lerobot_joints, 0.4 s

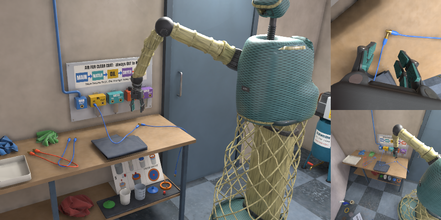R joints 118 17 -41 100 56 -34 51, 555 -687 959, -2 -1 -100, -68 73 1, 60. Torso joints 825. Base. Camera 1496 1191 1774, -50 -79 -36, -85 52 3
{"j1.pos": 117.6, "j2.pos": 17.0, "j3.pos": -41.2, "j4.pos": 100.3, "j5.pos": 55.8, "j6.pos": -34.0, "j7.pos": 51.0, "grip.pos": 53, "t1.pos": 824.9, "forward.pos": 0.0, "left.pos": 0.0, "turn_left.pos": 0.0}

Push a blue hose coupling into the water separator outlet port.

{"j1.pos": 112.3, "j2.pos": 20.0, "j3.pos": -37.1, "j4.pos": 97.4, "j5.pos": 59.1, "j6.pos": -30.4, "j7.pos": 48.4, "grip.pos": 53, "t1.pos": 825.0, "forward.pos": 0.0, "left.pos": 0.0, "turn_left.pos": 0.0}
